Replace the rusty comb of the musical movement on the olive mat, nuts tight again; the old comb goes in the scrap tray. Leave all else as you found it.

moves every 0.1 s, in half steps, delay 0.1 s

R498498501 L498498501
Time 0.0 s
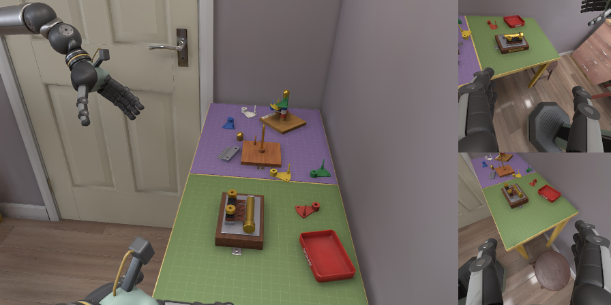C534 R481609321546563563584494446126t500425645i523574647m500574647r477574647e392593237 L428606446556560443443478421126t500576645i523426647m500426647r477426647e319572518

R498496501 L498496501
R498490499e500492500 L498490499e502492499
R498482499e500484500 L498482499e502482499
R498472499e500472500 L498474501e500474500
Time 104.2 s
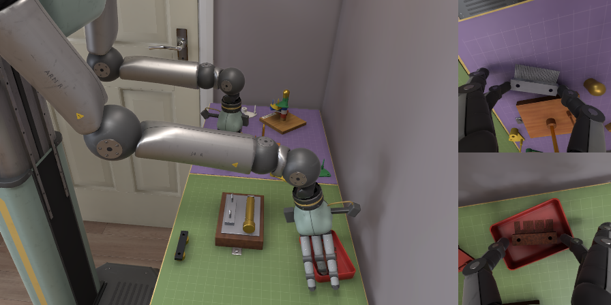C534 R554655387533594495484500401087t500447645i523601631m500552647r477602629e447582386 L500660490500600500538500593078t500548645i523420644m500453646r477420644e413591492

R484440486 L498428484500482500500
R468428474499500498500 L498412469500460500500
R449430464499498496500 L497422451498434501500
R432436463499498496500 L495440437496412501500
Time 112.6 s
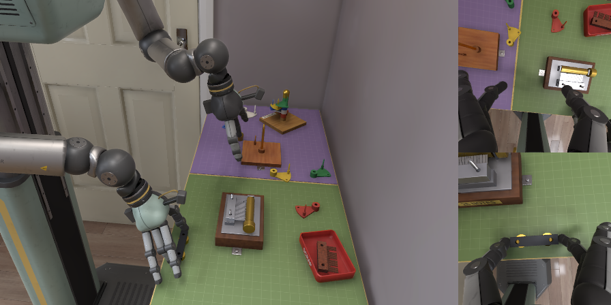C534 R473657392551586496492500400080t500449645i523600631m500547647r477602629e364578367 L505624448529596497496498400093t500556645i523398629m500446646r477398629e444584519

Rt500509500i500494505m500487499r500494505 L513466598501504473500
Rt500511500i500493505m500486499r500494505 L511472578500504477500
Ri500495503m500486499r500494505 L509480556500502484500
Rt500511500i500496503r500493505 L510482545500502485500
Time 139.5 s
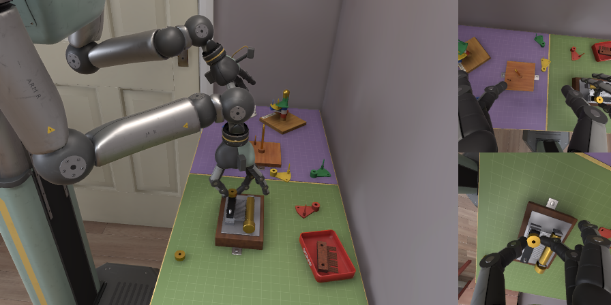C534 R503643422500600500598500522018t500480644i523578645m500515646r477579645e428589378 L510614479554584495491500400093t500556645i523398629m500445646r477398629e398588498

R498498499500608500500 Le502498499
R498498499500606500500 Le502498499
R498498499500606500500 Le502500499
R498498499500606500500 Le502500499
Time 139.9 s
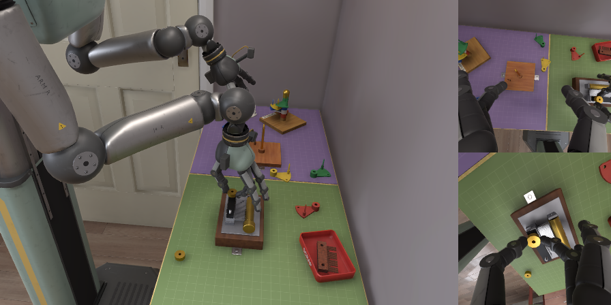C534 R503643422500600500583500444018t500480644i523578645m500516646r477578645e433588377 L510614479554584495491500400093t500556645i523398629m500445646r477398629e398587498

R496498499500606500500e515494500 Le502500499
R496498499500608500500e504498501 Le502500499
R496498501500606500500e498500501 Le503500497
R496498501500606500500e499500502
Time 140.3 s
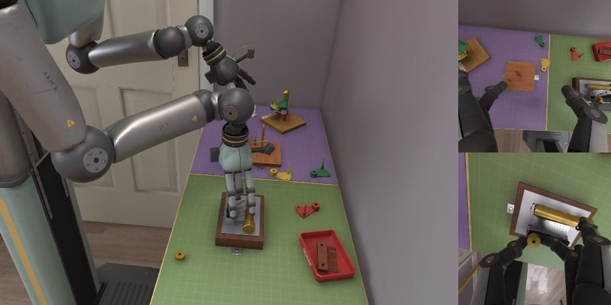C534 R503643422500600500519500402018t500480644i523578645m500516646r477578645e436587377 L510614479554584495491500400093t500556645i523398629m500445646r477398629e398588498

R496498501500608500500e501500502
R498498501500608500500e502498501
R499498502500608500500e501500502
R497498503500604500500e501500502
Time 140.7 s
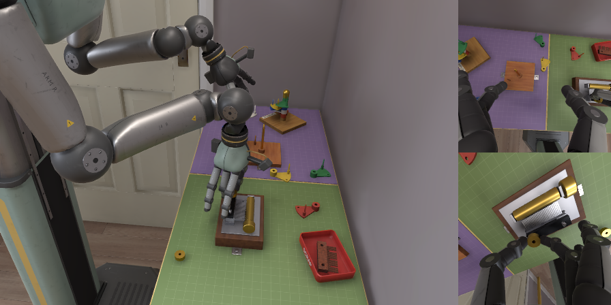C534 R503643422500600500443500418018t500480644i523578645m500516646r477578645e436587377 L510614479554584494490500400093t500556645i523398629m500445646r477398629e397587496

R498498501500586500500
R498498501500560500500e502498501
R499498502500532500500
R498498501
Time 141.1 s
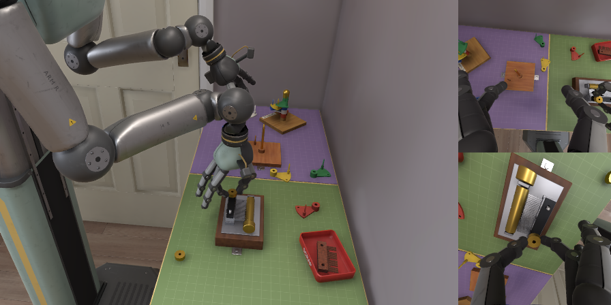C534 R503643422500600500405500468018t500480644i523578645m500516646r477578645e436587377 L510614479554584494490500400093t500556645i523398629m500445646r477398629e397587496

R498498501500502500500
hold
hold
R498498501499496498500t500507498m500489496
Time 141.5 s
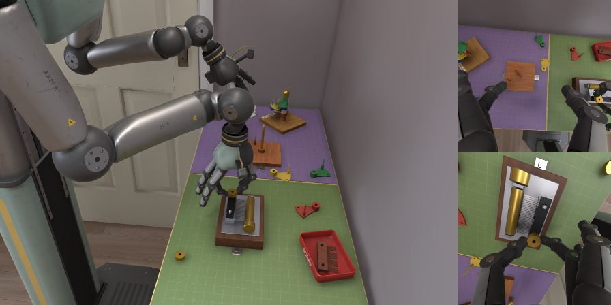C534 R503643422499600500404499473018t500480644i523578645m500516646r477578645e436587377 L510614479554584494490500400093t500556645i523398629m500445646r477398629e397587496

R498498501499492498500t500502499m500496499
R498498501500490500500t500499500m500501500
R498498501500484500500
R498498501500450500500t500499500
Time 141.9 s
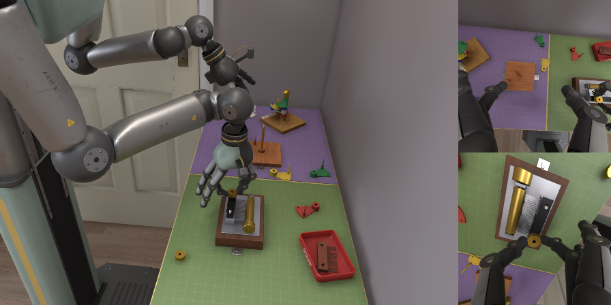C534 R503643422500600500405500469020t500479644i523578645m500517646r477578645e436587377 L510614479554584494490500400093t500556645i523398629m500445646r477398629e397587496

R498498499500410500500t500499500m500500499
R499500496500394500500t500497500m500502500
R499500496500388500500t500497500m500502500
R499498498502388499500t500498500m500502500
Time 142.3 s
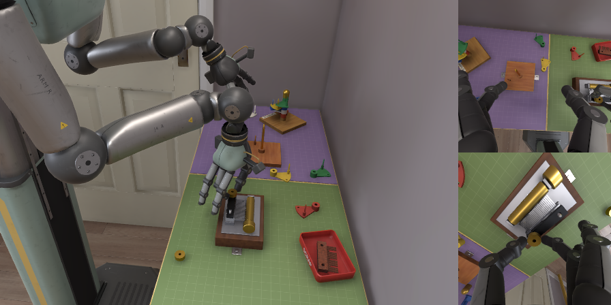C534 R503643422500600500436499423023t500478644i523578645m500519646r477578645e432588377 L510614479554584494490500400093t500556645i523398629m500445646r477398629e397587496

R500498500502388499500i500512493m500503500r500512493
R500500500500390500500i500517490r500514492
R498500501500390500500i500517489m500502500r500514492
R498498501500388500500t500499500i500513491r500513491
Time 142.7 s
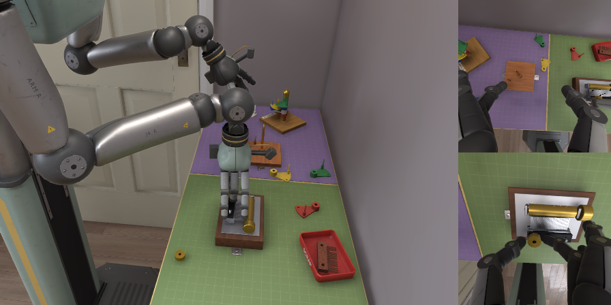C534 R503643422500600500515500401028t500476645i523587641m500522646r477586641e427589378 L510614479554584494490500400093t500556645i523398629m500445646r477398629e397587496

R498498501502388499500i500509493r500511491
R500498500502388499500i500506495r500508493
R498498499500390500500i500504497r500505496
R498498499500390500500r500503498
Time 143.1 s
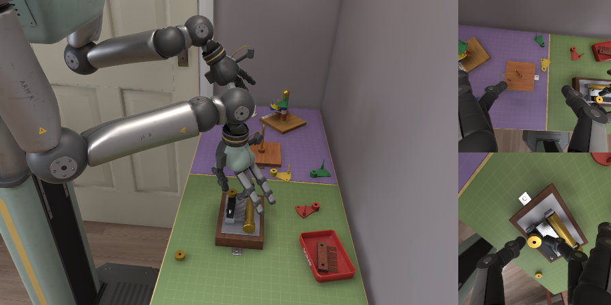C534 R503643422500600500584500445029t500475645i523600631m500522646r477600631e424590379 L510614479554584494490500400093t500556645i523398629m500445646r477398629e397587496

R498500501500392500500
R498500501500390500500
R498498501501388502500
R498498501502388501500
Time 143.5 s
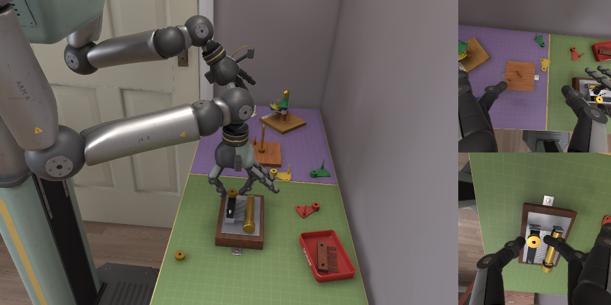C534 R503643422500600500597500524030t500475645i523603629m500523646r477603629e422590382 L510614479554584494490500400093t500556645i523398629m500445646r477398629e397587496

R498498501502390499500
R498500499500388500500
R498498499500388500500
R498498501502388499500
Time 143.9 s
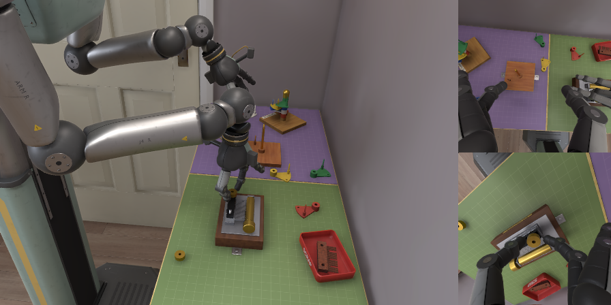C534 R503643422500600500547500588030t500475645i523603629m500523646r477603629e422589385 L510614479554584494490500400093t500556645i523398629m500445646r477398629e397587496

R498498499500390500500
R498498499500390500500e507498509
R498500499500388500500e500500500
R498500499500388500500e499500498
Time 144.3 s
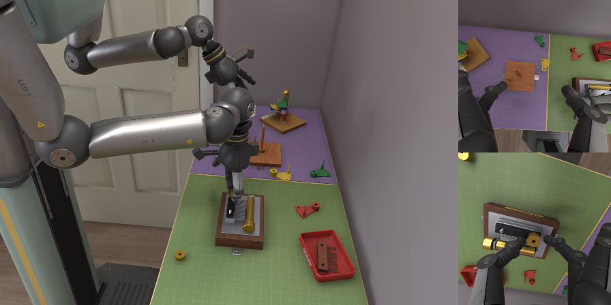C534 R503643422500600500466500594030t500475645i523603629m500523646r477603629e424589388 L510614479554584494490500400093t500556645i523398629m500445646r477398629e397587496

R498498499500388500500e500500500
R498498499500390500500e500500500
R498498499502390499500e500500500
R497498497502388499500e500498500
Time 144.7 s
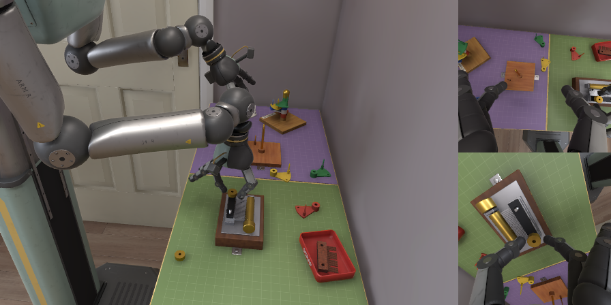C534 R503643422500600500408500539030t500475645i523603629m500523646r477603629e423589388 L510614479554584494490500400093t500556645i523398629m500445646r477398629e397588497

R497500497500394500500t500501500m500499500e502500499
R498500499500438500500t500504500m500496500
R500498500500482500500
R500498500500504500500t500504500m500496500
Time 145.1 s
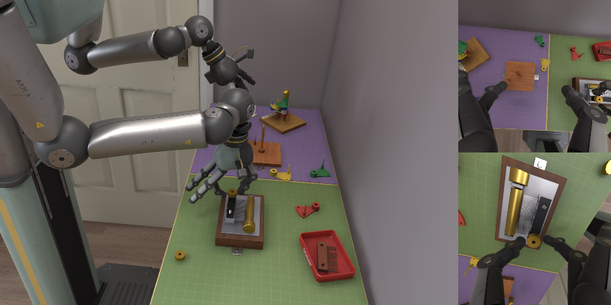C534 R503643421499600500404499471028t500476645i523603629m500522646r477603629e423589389 L510614479554584494490500400093t500556645i523398629m500445646r477398629e397588497

R498498501499508498500t500501500m500499500
R498498499499512498500t500503499i500499501m500494498r500499501
R498498499500522500500t500507498i500496503m500488496r500496503
R498500499500554500500t500510496i500493506m500484494r500493506
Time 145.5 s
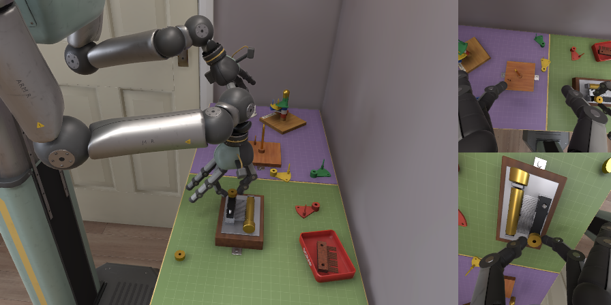C534 R503643421500600500403500476022t500479645i523602629m500518646r477603629e423589388 L510614479554584494490500400093t500556645i523398629m500445646r477398629e397588497

R498498501500588500500t500510497i500494505m500486495r500494505
R500498500500604500500t500510497i500494505m500486495r500494505
R500498500500606500500i500494505r500494505
R498498501499606498500i500493505r500493505
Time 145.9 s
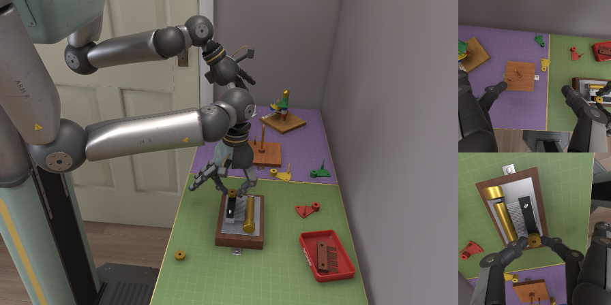C534 R503643422499600500405499532018t500480644i523596635m500516646r477596635e422590386 L510614479554584494490500400093t500556645i523398629m500445646r477398629e397588497

R498498501499606498500
R500498500500606500500
R500498500500606500500i500497502r500497502
R500498500500606500500
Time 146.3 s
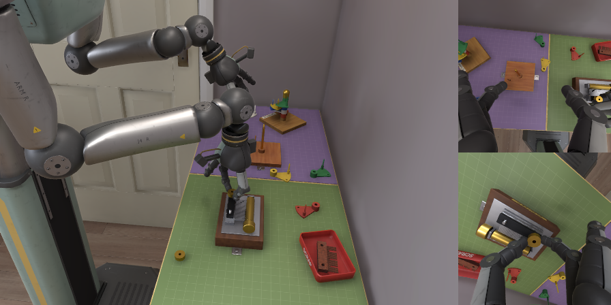C534 R503643422500600500457500590018t500481644i523589640m500517646r477589640e422590382 L510614479554584494490500400093t500556645i523398629m500445646r477398629e397588497

R500498500500604500500
R499498498500606500500
R499498498500604500500
R500498500498606501500
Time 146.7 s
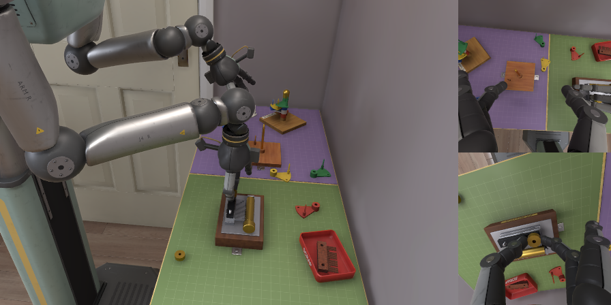C534 R503643422500600500535500594018t500480644i523587641m500516646r477587641e423590380 L510614479554584494490500400093t500556645i523398629m500445646r477398629e397588497

R500498500498606501500
R499498498499606498500
R498498499499608498500e523496492
R498498499500606500500
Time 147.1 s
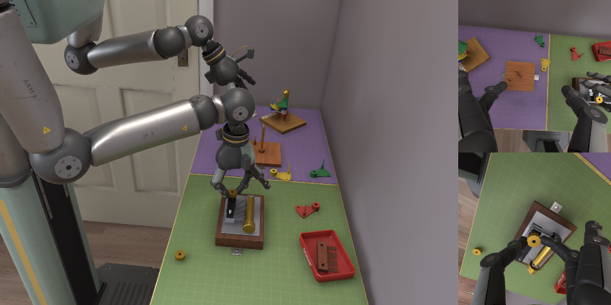C534 R503643422500600500592500540018t500480645i523587641m500516646r477587641e426590378 L510614479554584494490500400093t500556645i523398629m500445646r477398629e397588497

R499498498500606500500
R498498499500604500500
R498498499500604500500
R498498499500606500500
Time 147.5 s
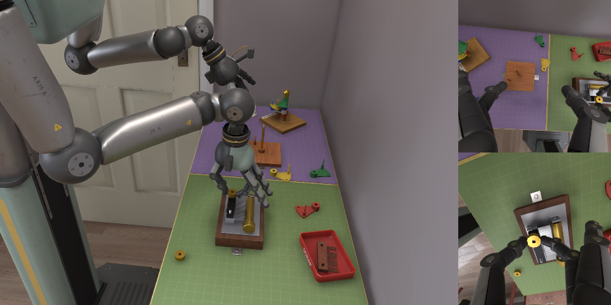C534 R503643422500600500593500462018t500480645i523587641m500516646r477587641e431588377 L510614479554584494490500400093t500556645i523398629m500445646r477398629e397587497

R498498499498608501500m500488496
R498498499498608501500e518494499
R498500499500606500500e504498501
R498498499500604500500t500509497e502500501
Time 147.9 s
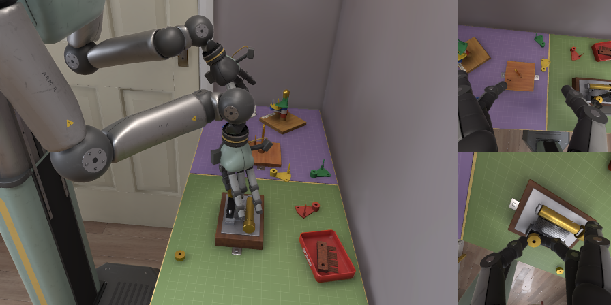C534 R503643422500600500537500407018t500480645i523587641m500516646r477587641e435587377 L510614479554584494491500400093t500556645i523398629m500445646r477398629e397587496

R498498501500606500500m500488496e502500501
R498498501499608498500e502498501
R496498501499608498500t500508497m500489496e500500500
R498498501500608500500e499500502
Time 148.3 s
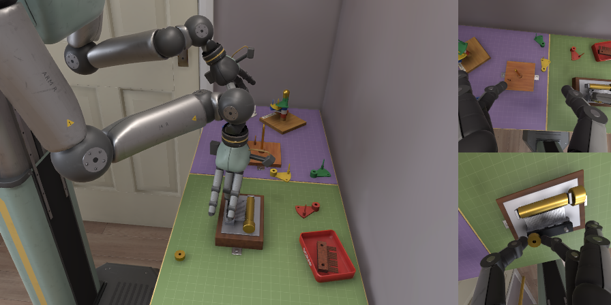C534 R503643422500600500460500408018t500481645i523587641m500517646r477587641e436587377 L510614479554584494490500400093t500556645i523398629m500445646r477398629e397587496

R498498501500604500500t500507498m500490496e499500502
R496498501500584500500
R496498501500560500500t500506498e501500502
R498498501500532500500
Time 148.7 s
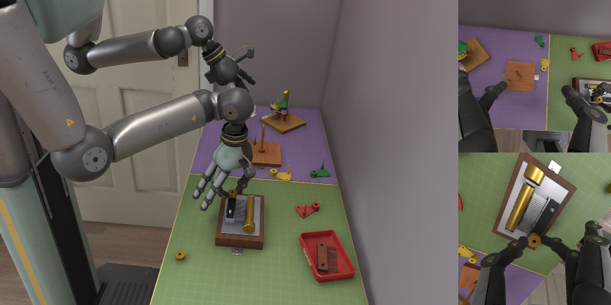C534 R503643422500600500409500459019t500480645i523587641m500517646r477587641e436587377 L510614479554584494491500400093t500556645i523398629m500445646r477398629e397587496

hold
hold
R498498499500496500500t500506498m500492497
R498498501500494500500t500502499m500497499
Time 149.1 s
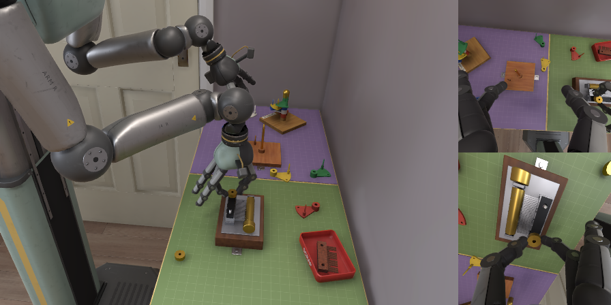C534 R503643422500600500404500472019t500480645i523587641m500517646r477587641e436587377 L510614479554584494490500400093t500556645i523398629m500445646r477398629e397587496

R498498501500492500500t500499500m500501500
R498498499502486499500
R498500499502452499500t500499500m500501500
R498500499500416500500t500499500
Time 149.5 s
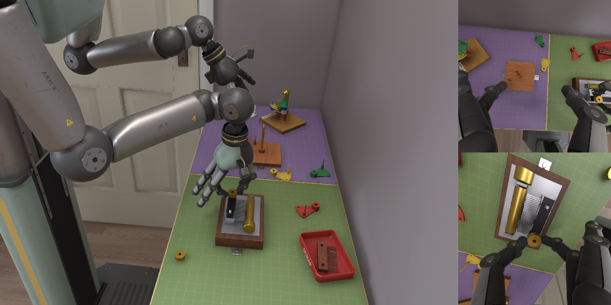C534 R503643422500600500406500465021t500479645i523587641m500518646r477587641e435587377 L510614479554584494490500400093t500556645i523398629m500445646r477398629e397587496

R498498499500398500500t500496500m500503500
R499498498500396500500t500496500
R499500498500394500500t500497500i500502499m500503500r500502499
R499498498502394499500t500499500i500508494r500508494
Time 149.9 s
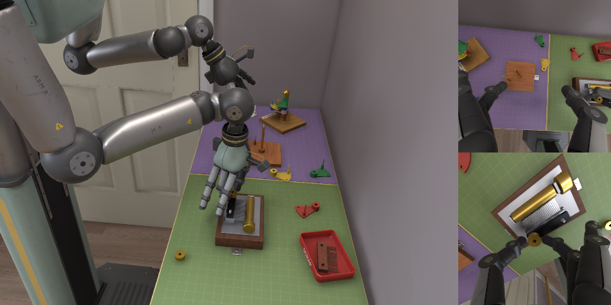C534 R503643422499600500450499413026t500476645i523587641m500520646r477587641e430588377 L510614479554584494490500400093t500556645i523398629m500445646r477398629e397587496

R498498501502396499500i500511492r500511492
R498500501502394499500m500501500
R500500500502394499500
R500498500500396500500i500504496r500504496
